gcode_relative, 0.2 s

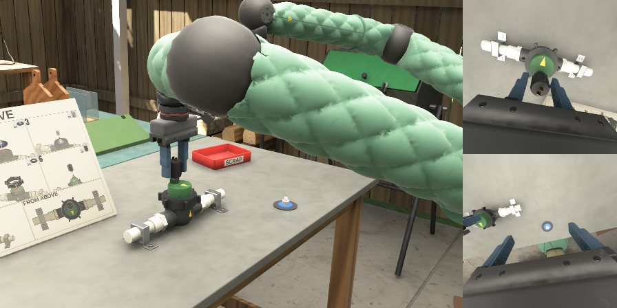R 755 57 268, 0 0 -100, 0 -100 0, 110. L 794 299 132, 0 0 -100, -5 100 0, 45. Camera 38 1082 511, 58 -76 -30, -79 -61 3

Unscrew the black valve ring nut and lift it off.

T1 G91 G1 X-0.4 Y-1.0 Z0.4
T2 G91 G1 X-0.3 Y-0.6 Z0.7 A0.1 B-0.1 C-0.9 S45.2
